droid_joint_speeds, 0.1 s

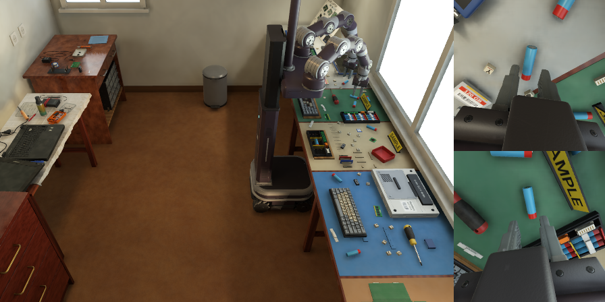R joints -38 61 28 52 0 39 -29, 453 120 96, 0 1 -100, 92 -39 0, 31. L joints 29 75 -2 79 0 27 14, 472 413 63, -1 -1 -100, 68 -73 0, 31. Torso joints 800. Base. Camera -454 -1960 1435, 2 75 -66, 100 -2 0

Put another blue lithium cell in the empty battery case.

[0.00, -0.01, 0.01, 0.01, 0.00, -0.01, 0.00, 0.67, 0.01, 0.22, 0.02, -0.20, 0.00, -0.04, -0.01, 0.67, 0.000, 0.000, 0.000, 0.00]
